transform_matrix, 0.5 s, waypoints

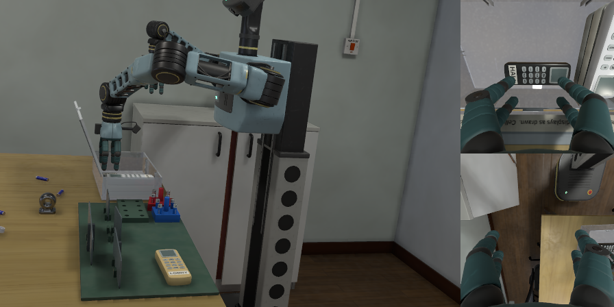R 272 -420 272, 0 0 -100, 0 100 0, 112, tips 19 -66 131, 19 66 131, -19 66 131, -19 -66 131. L 463 -32 75, 1 0 -100, -2 100 0, 64, tips 19 39 131, 19 -41 131, -19 -40 131, -19 41 131. Base. Camera 623 1634 525, -31 -92 -23, -95 29 10
right matrix: -1.000 0.000 -0.002 0.272 0.000 1.000 0.001 -0.420 0.002 0.001 -1.000 0.272; gripper: 0.112; thumb: 0.019 -0.066 0.131; index: 0.019 0.066 0.131; middle: -0.019 0.066 0.131; ring: -0.019 -0.066 0.131
left matrix: -1.000 -0.024 0.008 0.463 -0.024 1.000 -0.002 -0.032 -0.008 -0.002 -1.000 0.075; gripper: 0.064; thumb: 0.019 0.039 0.131; index: 0.019 -0.041 0.131; middle: -0.019 -0.040 0.131; ring: -0.019 0.041 0.131
base: 0.000 0.000 0.000

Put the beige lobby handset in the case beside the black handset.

right matrix: -1.000 0.000 -0.002 0.272 0.000 1.000 0.002 -0.420 0.002 0.002 -1.000 0.272
left matrix: -0.890 0.457 0.001 0.406 0.457 0.890 -0.007 0.155 -0.005 -0.006 -1.000 0.104; gripper: 0.058; thumb: 0.019 0.037 0.131; index: 0.019 -0.037 0.131; middle: -0.019 -0.037 0.131; ring: -0.019 0.037 0.131
